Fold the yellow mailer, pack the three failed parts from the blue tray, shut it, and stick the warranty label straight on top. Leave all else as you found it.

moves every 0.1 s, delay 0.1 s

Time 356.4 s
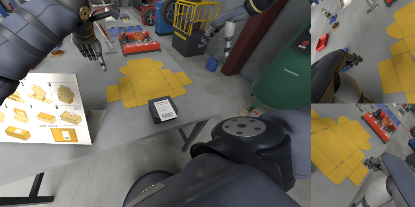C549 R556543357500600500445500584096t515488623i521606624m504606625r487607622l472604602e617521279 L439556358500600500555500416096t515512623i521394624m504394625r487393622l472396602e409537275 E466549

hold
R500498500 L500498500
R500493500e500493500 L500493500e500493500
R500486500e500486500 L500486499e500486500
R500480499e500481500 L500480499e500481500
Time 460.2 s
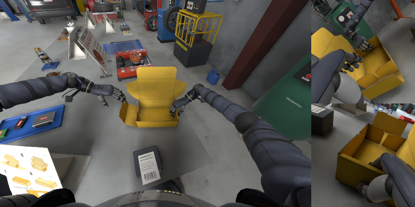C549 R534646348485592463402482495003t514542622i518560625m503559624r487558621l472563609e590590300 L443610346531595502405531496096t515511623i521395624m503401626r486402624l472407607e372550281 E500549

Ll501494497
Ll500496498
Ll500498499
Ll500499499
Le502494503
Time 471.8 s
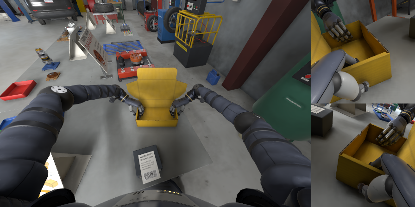C549 R534646349485592463402482496003t513542622i518560625m503559624r487558621l472563609e590590301 L469646350516590461402519502004t512462622i520442624m504443623r488438620l473438608e413567314 E500549

R501510501 Lt507471486i500515494m501506498r500502500
R501509501499501499500 L499514499488498501500t507470485r500502500
R501507501502502499500 L499512499494498501500t507469484i500516493r500502500
R500505501505504500500 L500508500501497501500t507468484r500502500
R500503501508505500500r501495498 L500505500506497500500t506468483m500507497r500502499
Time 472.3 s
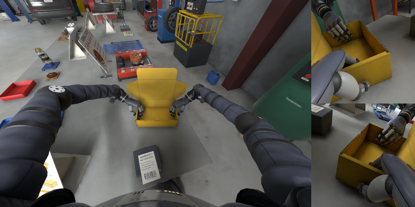C549 R534646349485593465402483496003t513542622i518560625m503559625r487559621l472563609e591590300 L469646350516592463402518502004t514461622i521443624m505443624r488441620l473438608e411565313 E500549

R499502500508505500500 L500502498510497500500t505467483i497517493r500503499
R497502493505504501500 L499501491507498500500t505467482i497518492m500508496
R495502487t506528485i502483493m501492496r500495498 L497502486t504474487i498514494m500507497r500502500
R495502489t502510496i501494498m500497499r500498499 L497502489t502491497i500505498m500503499r500501500
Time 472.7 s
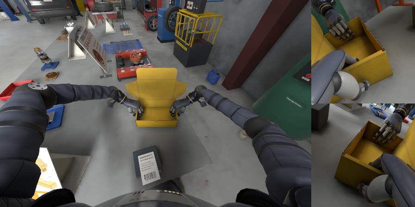C549 R533646347484595475401483500003t513542622i518559625m503559625r488559622l473563609e598591293 L469646348516596477401517501003t514460622i521442624m505442624r487441621l472438608e403560309 E500549

Rt500499500i499501500m500501500r500501500l500501500 L499502494t501501500i501499500m500499500r500499500l500499500
Rt500498500i498503500m500502500r500502500l500502500 L500502498499500499500t501502500i501498500m500498500r500498499l500498500
R499502499t500498500i499504500m500504500r500504500l500504500 Lt501503500i501497500m500497499r500496499l500496500
Rt500497500i499505500m500505500r500505500l500505500 Lt501504500i501496500m500496500r500495500l500495500
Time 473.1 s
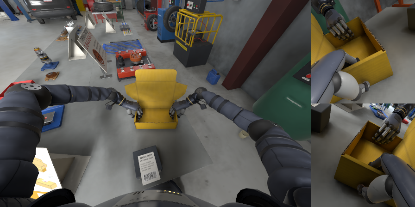C549 R532646344484595475401483501007t513539622i518561625m503561625r487560622l473563609e600591291 L468646345517596476401517501007t514463623i522440625m505441625r487440621l472437608e401559307 E500549

Rt501486501i501509500m500509500r500510500l500509500 Lt501513501i500490501m500491501r500491501l500490501
Rt502483501i502506500r500508500l500510501 Li499492501m500492501r500492501
Rt502488501i503504500 Lt500509501l500495500
Rt501496501i502501501l500501500 Lm500497500l500500499
